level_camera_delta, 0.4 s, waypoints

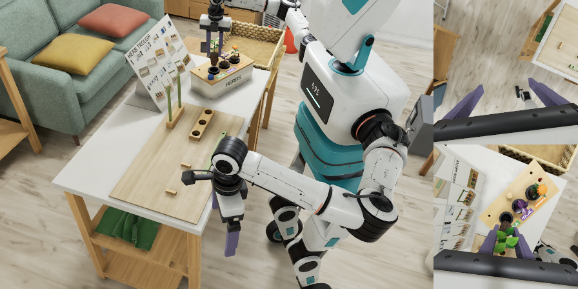R 23 867 1472, 0 100 -1, 99 0 -15, 39. L 47 786 506, 0 100 0, -22 0 98, 128. Base. Camera 1874, 3 70 71, 100 -4 0

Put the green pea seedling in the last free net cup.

R502524511501501501492 L500500500 B500500500
